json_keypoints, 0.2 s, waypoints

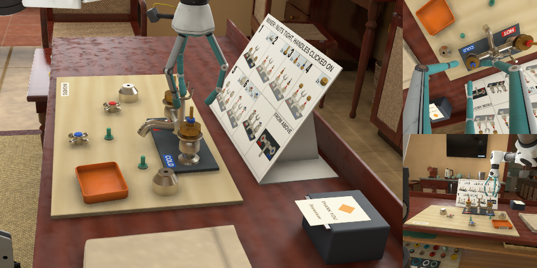R 640 -386 175, 0 0 -100, 84 54 0, 63, tips 0 -38 199, 33 19 199, -33 19 199. Base. Camera 298 -1375 626, 31 83 -45, 94 -33 6
{"arm": {"points": [639.4, -386.0, 294.9, 604.9, -408.5, 174.8, 674.8, -363.7, 175.0], "thumb": [0.0, -37.8, 199.1], "index": [32.8, 19.2, 199.1], "middle": [-32.8, 19.1, 199.1]}, "base": [0.0, 0.0, 0.000]}

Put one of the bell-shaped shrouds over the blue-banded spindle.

{"arm": {"points": [608.6, -421.6, 292.9, 577.9, -450.6, 172.8, 639.9, -392.4, 173.0], "thumb": [0.0, -38.6, 199.1], "index": [33.6, 19.9, 199.1], "middle": [-34.1, 19.6, 199.1]}, "base": [-0.2, -0.1, 0.000]}
